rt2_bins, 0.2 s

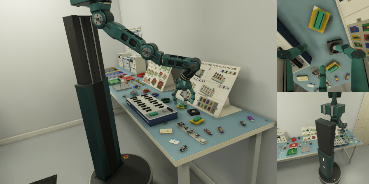R 537 80 69, 4 -2 -100, 99 -11 4, 87, tips 0 -57 153, 43 25 153, -43 25 153. Base. Camera 858 -895 509, -52 79 -32, 85 51 -11

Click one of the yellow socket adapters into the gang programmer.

0 129 132 126 127 125 117 137 128 132 128 123 125 120 133 125 120 128 128 128
